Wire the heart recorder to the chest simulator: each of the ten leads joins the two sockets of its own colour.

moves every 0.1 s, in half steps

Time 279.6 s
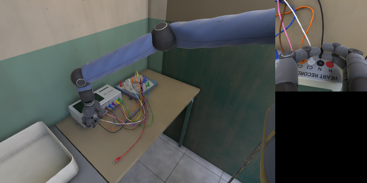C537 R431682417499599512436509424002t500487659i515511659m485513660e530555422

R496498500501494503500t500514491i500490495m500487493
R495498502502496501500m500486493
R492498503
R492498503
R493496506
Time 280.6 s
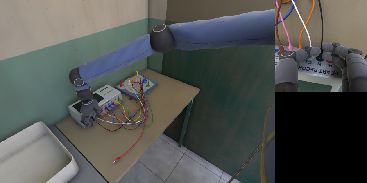C537 R427682421499599513438509422002t500487659i515510659m485513661e528556418

R490498509
R489498511
R487498512
hold
R492498508
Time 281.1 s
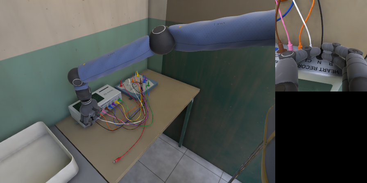C537 R426682421499599513438510423002t500487659i515510659m485512661e527557415

hold
hold
R496498505
R499498502t500515490i500490494
Rt500510493i500493496m500491494
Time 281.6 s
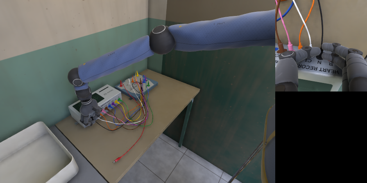C537 R426682421499599513437510423002t500487659i515510659m485512661e527557415

R499498502t500501497i500501499m500498497
Rt500495500i500506501m500504499
Rt500494500i500507501m500505499
Rt500494501i500506501m500505500
Rt500495501i500502500
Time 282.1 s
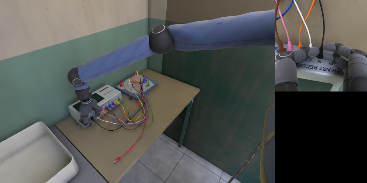C537 R425682422499599513438510422011t500483657i515517660m485517659e527556416

Rt500495502m500503501
R505494498m500503501
R505474498t500496502
R506450496500494500500t500494501i500503500m500503500e502466516
R514428486502474501500t500498500m500501500e506442537
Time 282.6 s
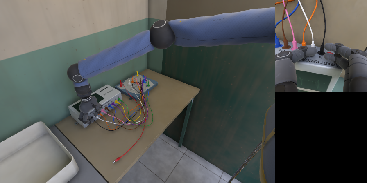C537 R426675422497599514441510420020t500477659i515519660m485520660e528552420

R527422472504454500500t500500499e518434551
R543440448506440502500t500502500e531452562
R560466423505436504500e535474562
R564488412502442505500t500501500e536492554
R563498409500448506500
